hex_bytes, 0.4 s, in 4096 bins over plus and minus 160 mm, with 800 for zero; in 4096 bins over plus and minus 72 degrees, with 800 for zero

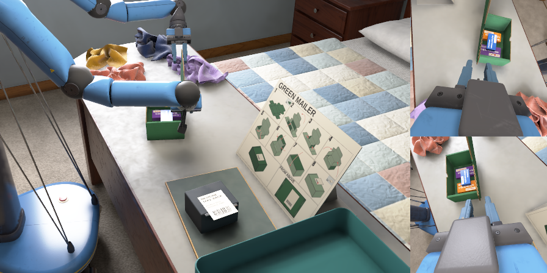R -61 847 1389, -7 67 74, 100 0 9, 30. L -93 845 1757, 7 67 -74, -100 0 -9, 30. Base. Camera 1022, 0 57 82, 100 -1 0

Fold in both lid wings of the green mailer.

8117F894D800800800ADB7F17F69557FF80E7FFADB800800800
